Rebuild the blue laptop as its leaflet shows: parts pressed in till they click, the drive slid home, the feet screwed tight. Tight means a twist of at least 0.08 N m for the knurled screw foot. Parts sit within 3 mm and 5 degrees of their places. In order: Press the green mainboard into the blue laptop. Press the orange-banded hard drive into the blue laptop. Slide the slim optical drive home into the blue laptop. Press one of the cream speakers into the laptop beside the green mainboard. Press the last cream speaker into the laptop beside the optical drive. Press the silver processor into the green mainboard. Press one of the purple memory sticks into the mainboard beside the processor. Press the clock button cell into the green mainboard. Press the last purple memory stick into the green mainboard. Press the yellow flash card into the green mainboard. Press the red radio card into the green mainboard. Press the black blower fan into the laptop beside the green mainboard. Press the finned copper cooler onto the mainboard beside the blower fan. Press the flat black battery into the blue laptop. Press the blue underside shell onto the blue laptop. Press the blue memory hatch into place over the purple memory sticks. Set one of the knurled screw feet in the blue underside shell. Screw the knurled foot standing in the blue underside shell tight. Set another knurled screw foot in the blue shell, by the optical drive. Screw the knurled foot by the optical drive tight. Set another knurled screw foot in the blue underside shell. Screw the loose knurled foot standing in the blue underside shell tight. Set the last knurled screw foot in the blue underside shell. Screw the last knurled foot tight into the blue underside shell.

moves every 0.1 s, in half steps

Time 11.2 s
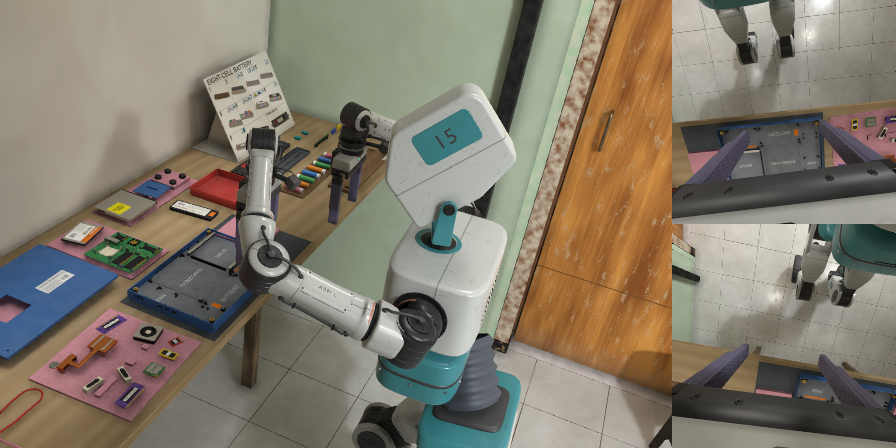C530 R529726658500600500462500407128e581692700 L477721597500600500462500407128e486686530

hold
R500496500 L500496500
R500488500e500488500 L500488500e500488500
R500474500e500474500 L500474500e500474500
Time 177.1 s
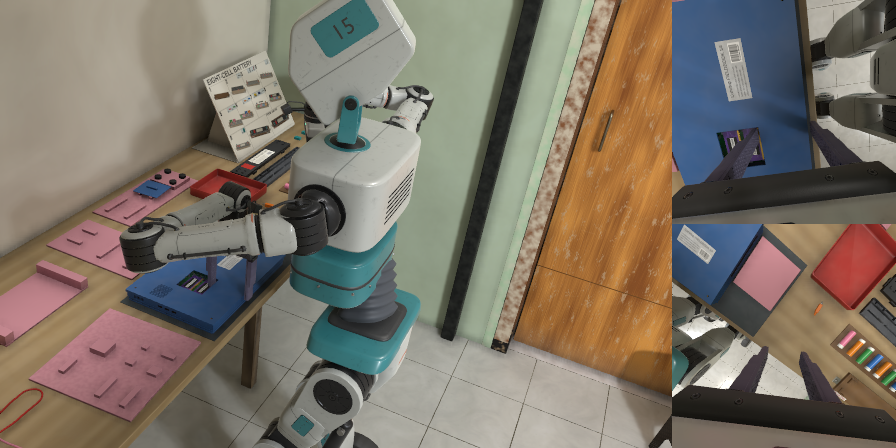C530 R505728709500600500490500600058e576672731 L462762608500600500591500459094e427690542

L500452500
L499434498500498500500
L495414488500494500500
L490402476498488499500
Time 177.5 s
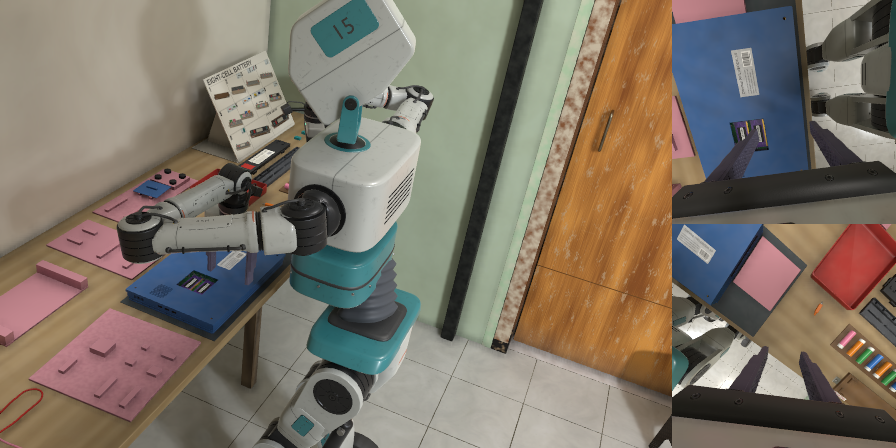C530 R505728709500600500490500600058e576672731 L462748607500600501592501461094e426683541

L479404455498480499500
L468414433500472500500
L459434414501462498500
L454454402499456498500
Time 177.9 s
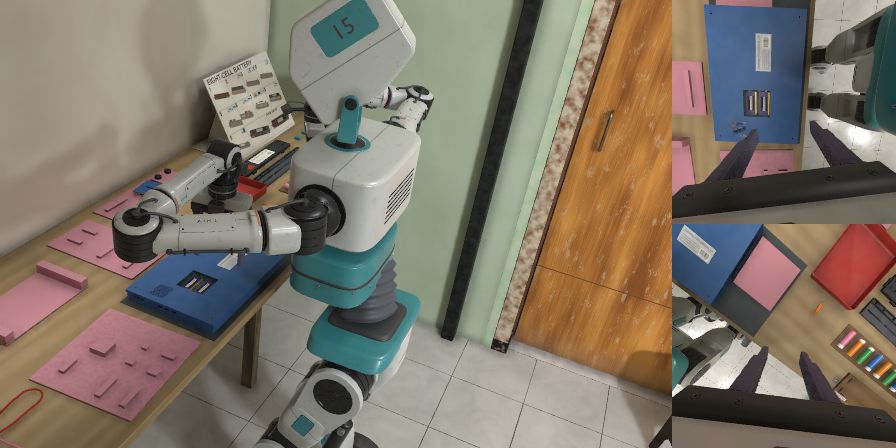C530 R505728709500600500490500600058e576672731 L455729594500600501598500481094e428674524

L450474395498454499500
L449490391498452499500
L450498393498452499500
L450500395498452499500
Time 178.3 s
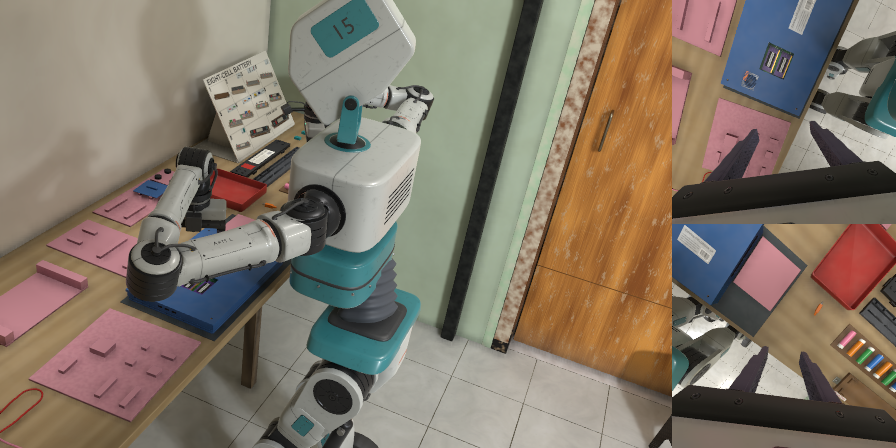C530 R505728709500600500490500600058e576672730 L444725571500600501599499516094e443673497

L454500404498456499500
L459500414498462499500
L466502428499468502500
L471502440499474502500
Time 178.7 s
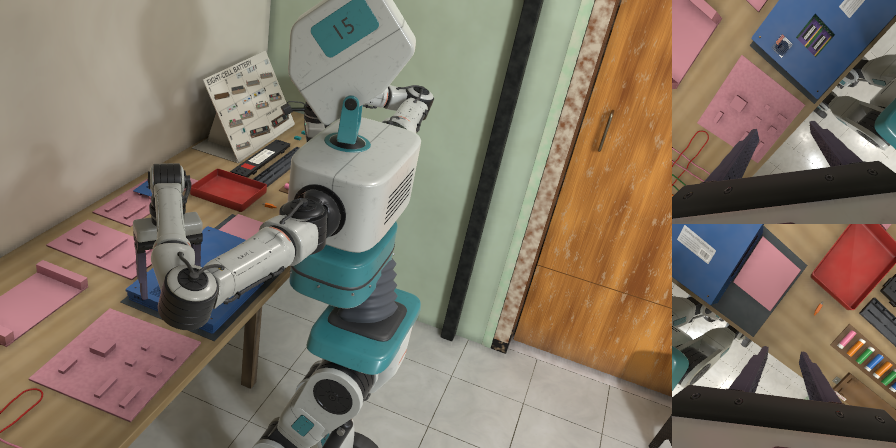C530 R505728709500600500490500600058e576672730 L435725552500600502590499544094e460672482

L482508460498482499500
L491516481498492499500
L498514493
hold
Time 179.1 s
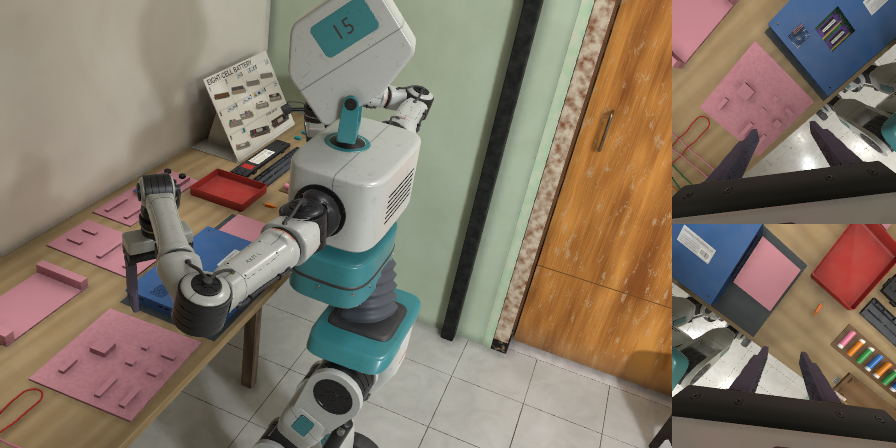C530 R505728709500600500490500600058e576672731 L433728547501600501586499552094e465672479

hold
hold
hold
B500500503
B500500508
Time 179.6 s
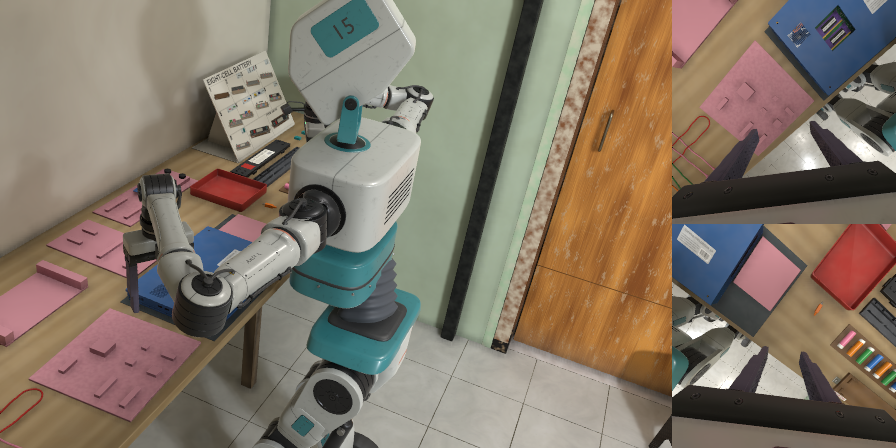C530 R505728709500600500490500599058e576672731 L433728546500600501586499552094e465672479

B500500515
B500500522
B500500528
R498500499 B500500535
